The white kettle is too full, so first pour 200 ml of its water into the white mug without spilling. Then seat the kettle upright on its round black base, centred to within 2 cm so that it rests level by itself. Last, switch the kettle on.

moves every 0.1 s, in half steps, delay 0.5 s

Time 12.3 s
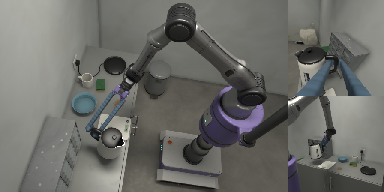C558 R462827387443559442422486561023e557661442

R517478600501528496500
R514474599501528497500
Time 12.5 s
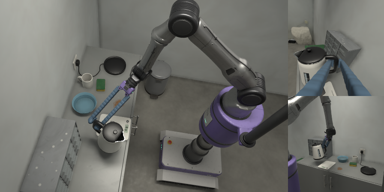C558 R464826399436559450429482568023e560658446

R512474600501530497500
R511476600499530498500
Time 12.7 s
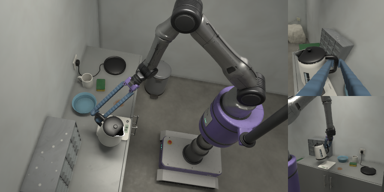C558 R466824411430558459438478575022e562656449

R511476602499530498500
R507474604502532499500
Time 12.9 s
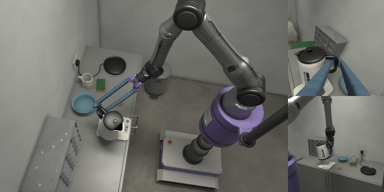C558 R467823422425558469447474581022e565654451

R509474601502532499500
R506474600503534501500
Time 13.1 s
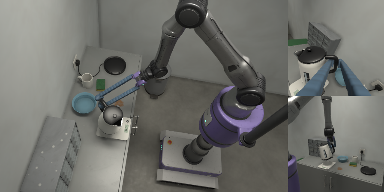C558 R469821434420557480457469585022e566652451

R506476604503534501500
R503478603504534501500
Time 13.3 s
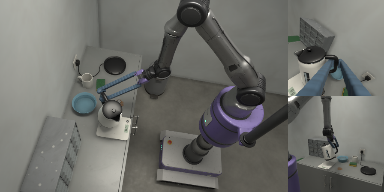C558 R470820446418556491467466588022e567652452

R500478600504534501500
R498480596505534502500
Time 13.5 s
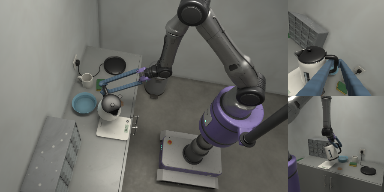C558 R471818460417555507481460590022e567651451

R496482595507534502500
R493486592509534501500
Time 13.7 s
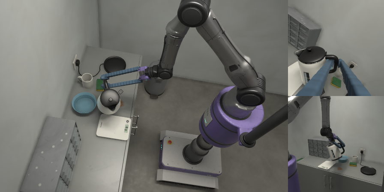C558 R472816469417553517490456589022e566652449

R489486587509532501500
R490488584509530501500
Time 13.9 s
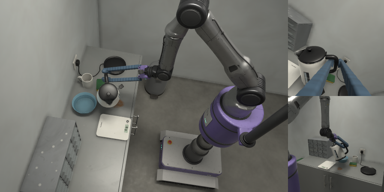C558 R472815481420551530501451587022e565653447

R487488583509530501500
R485490582511530500500
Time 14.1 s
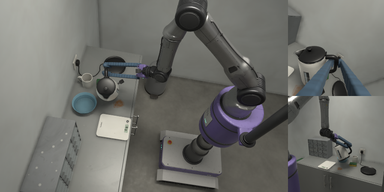C558 R473815495425548546515445582022e562655444

R481490577511528502500
R480492575513526502500
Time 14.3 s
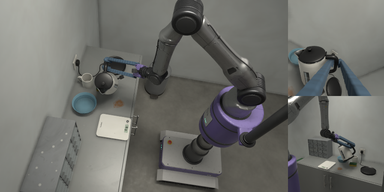C558 R472814503431546556522440577022e558659440

R481492571513524502500
R482492562511522500500
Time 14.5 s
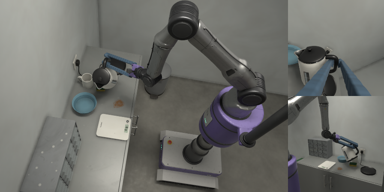C558 R472814512439542567530434569022e554664438

R484492550508516504500
R488490536506510504500
